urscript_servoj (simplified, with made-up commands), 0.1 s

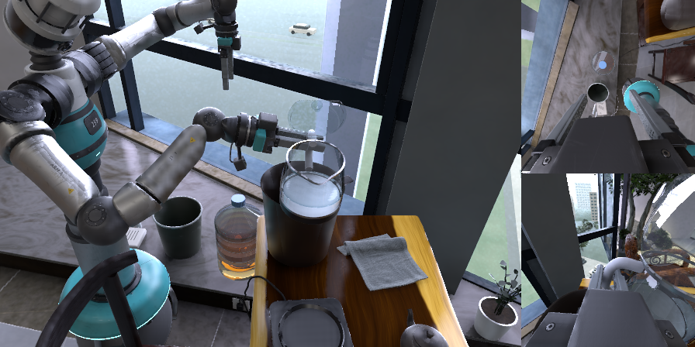R joints 58 33 -46 102 13 -59 52, 635 -110 379, 97 14 -21, 13 -99 -9, 18. L joints 114 67 -92 100 103 -108 35, 371 311 348, 0 0 -100, 0 -100 0, 80. Torso joints 139. Camera 582 -824 780, -8 82 -56, 100 10 0
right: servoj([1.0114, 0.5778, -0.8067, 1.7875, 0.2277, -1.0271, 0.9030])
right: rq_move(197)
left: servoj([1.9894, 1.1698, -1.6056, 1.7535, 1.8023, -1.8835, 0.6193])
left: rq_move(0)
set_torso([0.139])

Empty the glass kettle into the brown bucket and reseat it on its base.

right: servoj([1.0360, 0.4943, -0.8190, 1.8269, 0.2377, -1.0839, 0.9175])
right: rq_move(255)
left: servoj([1.9905, 1.1721, -1.6049, 1.7556, 1.8032, -1.8846, 0.6195])
